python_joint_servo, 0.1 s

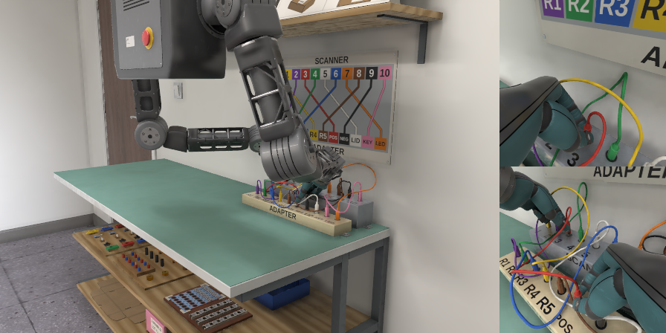R joints 4 19 -31 88 55 -44 -2, 436 -25 64, -24 52 -82, 91 42 0, 0, tips 16 38 124, 17 58 125, 6 45 63, -10 43 56. L joints 1 11 -32 96 -29 -59 106, 534 113 103, 44 -36 -82, -64 -77 -1, 0, tips 16 -37 125, 16 -57 126, 7 -45 63, -10 -43 56. Torso joints 528. Base. Camera -510 -971 444, 60 77 -20, 79 -61 0
right.servo_j([0.064, 0.330, -0.538, 1.544, 0.957, -0.774, -0.038])
right.gripper.move(0.000)
right.move_thumb(0.016, 0.038, 0.124)
right.move_index(0.017, 0.058, 0.125)
right.move_middle(0.006, 0.045, 0.063)
right.move_ring(-0.010, 0.043, 0.056)
left.servo_j([0.023, 0.198, -0.564, 1.671, -0.510, -1.031, 1.850])
left.gripper.move(0.000)
left.move_thumb(0.016, -0.037, 0.125)
left.move_index(0.016, -0.057, 0.126)
left.move_middle(0.007, -0.045, 0.063)
left.move_ring(-0.010, -0.043, 0.056)
torso.move(0.528)
base.move(0.000, 0.000, 0.000)

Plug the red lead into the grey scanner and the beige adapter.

right.servo_j([0.063, 0.331, -0.539, 1.546, 0.955, -0.775, -0.037])
right.move_thumb(0.017, 0.052, 0.119)
right.move_index(0.019, 0.043, 0.119)
left.servo_j([0.023, 0.197, -0.564, 1.671, -0.511, -1.031, 1.851])
left.move_thumb(0.017, -0.055, 0.118)
left.move_index(0.019, -0.037, 0.118)
left.move_ring(-0.010, -0.043, 0.057)
